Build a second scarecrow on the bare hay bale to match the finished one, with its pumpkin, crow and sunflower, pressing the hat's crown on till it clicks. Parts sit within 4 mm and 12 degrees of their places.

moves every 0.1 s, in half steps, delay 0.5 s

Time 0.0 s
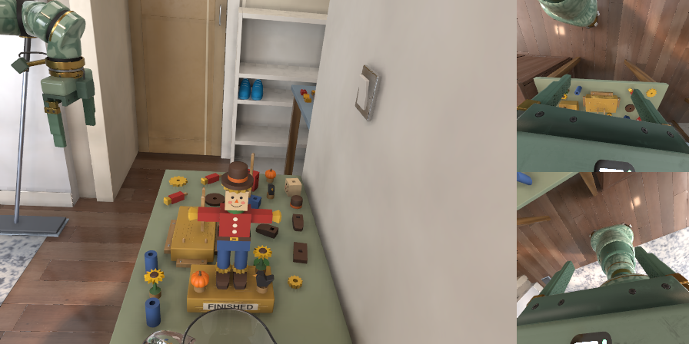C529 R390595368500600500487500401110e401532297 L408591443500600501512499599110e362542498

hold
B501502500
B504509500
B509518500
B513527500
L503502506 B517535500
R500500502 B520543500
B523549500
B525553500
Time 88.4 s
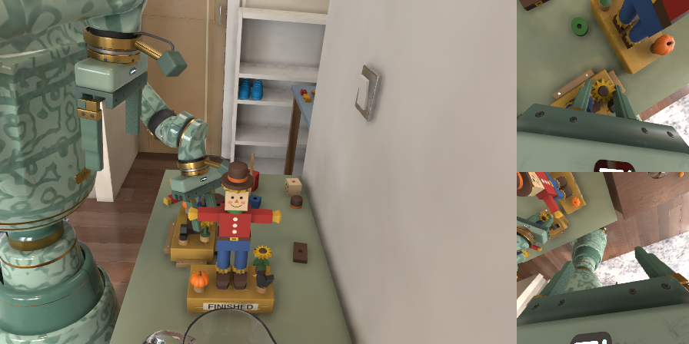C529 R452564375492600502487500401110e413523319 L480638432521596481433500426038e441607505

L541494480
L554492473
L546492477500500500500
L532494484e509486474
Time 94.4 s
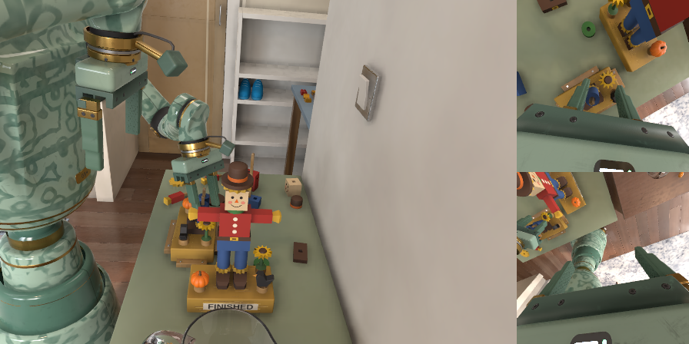C529 R452564375492600502487500401110e413523319 L480628436522596480437498423047e443606507

L540480594506476509491
L543484610506472511500
L545488618506470511500
L543490620506472509500e500466573
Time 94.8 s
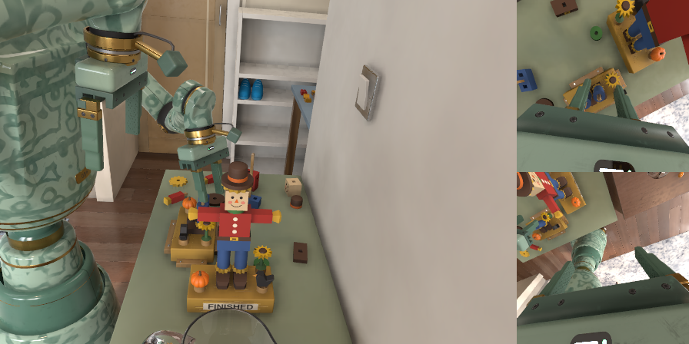C529 R452564375492600502487500401110e413523319 L483622440521596482440499420043e447602508

L542492616505478507500e492476563
L540494604503486506500e487484551
L532498583e486492535
L520504553502498500500
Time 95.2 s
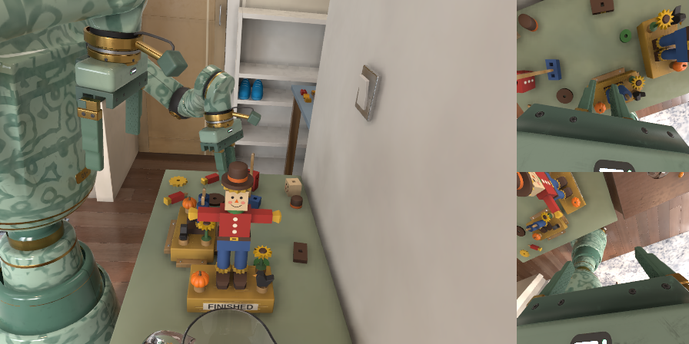C529 R452564375492600502487501401110e413523319 L492617459518598490455499411026e452595522

L512504528
hold
L500500502
hold
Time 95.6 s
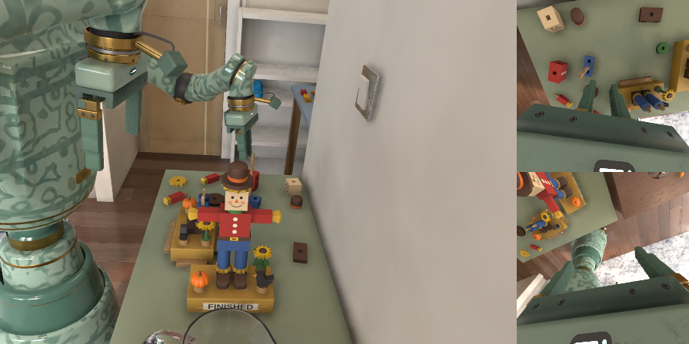C529 R452564375492600502487501401110e413523319 L501615484513599495470499405026e451589536

hold
L498504498
L498510498
L500522500500498500500
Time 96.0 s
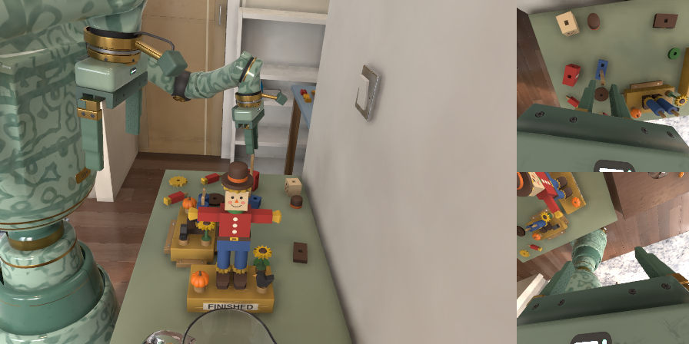C529 R452564375492600502487500401110e413523319 L504616491513599496471500404026e449589539

L502534500
L504536499
L504532499
L502524498e489520486
L502516498500500500474
